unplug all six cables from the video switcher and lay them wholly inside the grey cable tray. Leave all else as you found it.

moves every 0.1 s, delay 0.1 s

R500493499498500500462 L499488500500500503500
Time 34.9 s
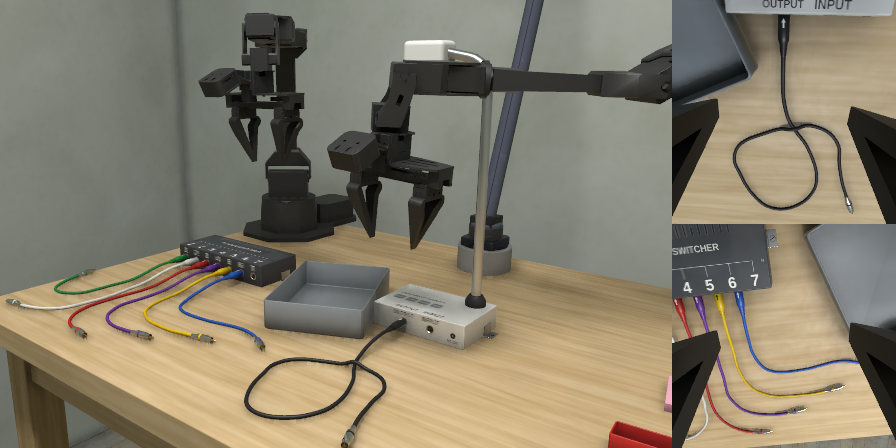C514 R467543511500600502574501433066 L516561450502600500573498432066

R497500501 L500488499
R491511503497499500500 L502488497
R483528506497498500500 L506488494
R475543509496498500500 L509487491
R470553511496498500500 L511484488
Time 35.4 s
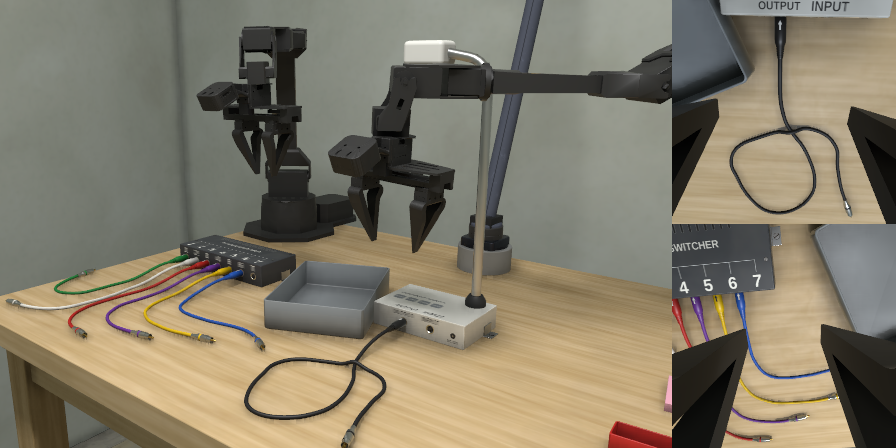C514 R465550512500600502575501434033 L517562450504600500573497432066

R470559512496498500500 L512482486
R473561511496498500500 L512482486
R477561508496498500500 L512482487
R482555505 L510483489
R488544503498499500500 L507484491
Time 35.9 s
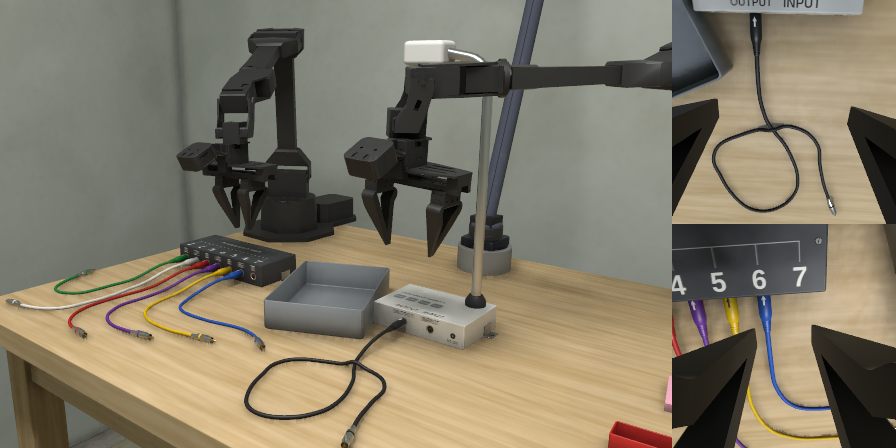C514 R455575516500600499578499437028 L521562446503600500573497432066

R492528501 L504484494
hold
L501484497
R498500499
hold
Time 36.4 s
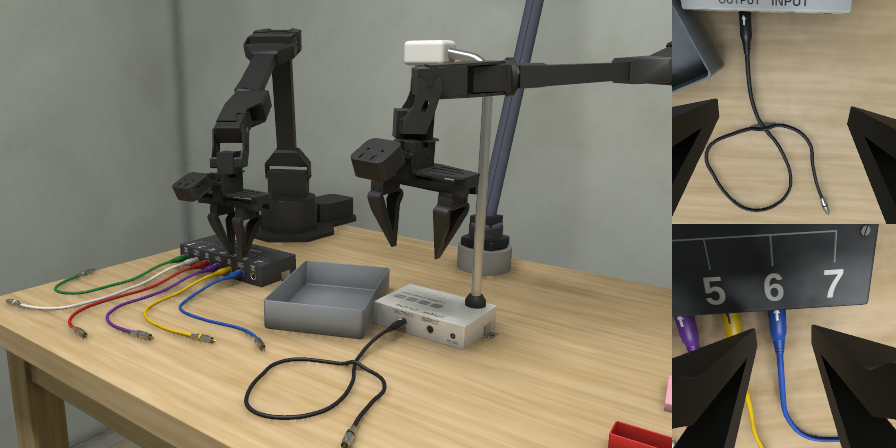C514 R453584517500600499578499437028 L523562444503600500573497432066

R496507498500501501500
R493520497501501503500
R493529497
R494529497500501503472
R497521498
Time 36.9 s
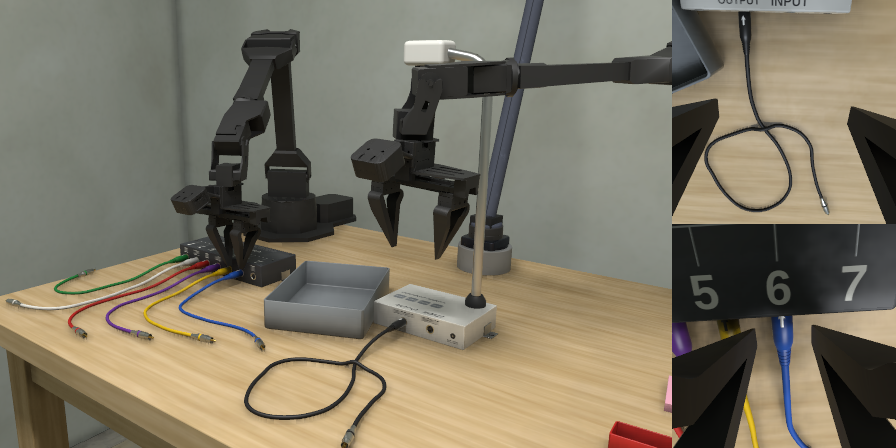C514 R452591516498600500578502437028 L523562444504600500573497432066

hold
hold
hold
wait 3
R495495493
R491491486
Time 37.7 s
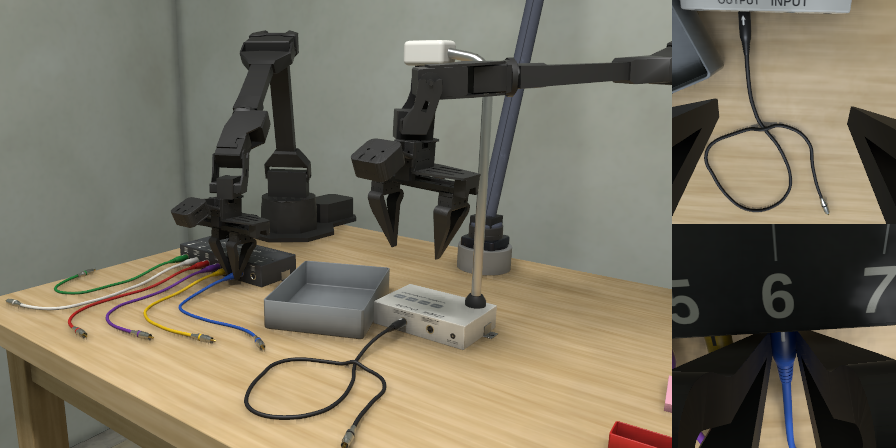C514 R451595516497600500578502437011 L523562444504600500573497432066

R487490481
R483489475
R478486469
R474479464
R475459462492500502500
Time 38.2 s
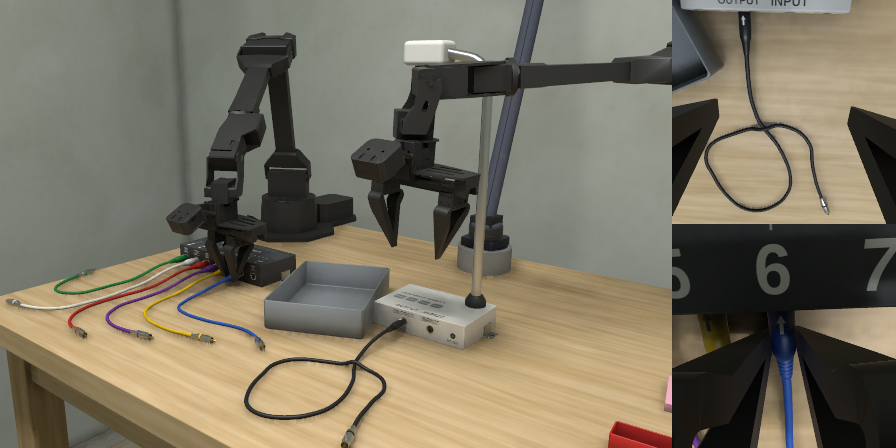C514 R449595513498600505578505438011 L523562444504600500573497432066

R486442471496496501500
R501424476498492500500 L500483498
R515411479497489500500
R535402481495487500500
R554397481493484500500
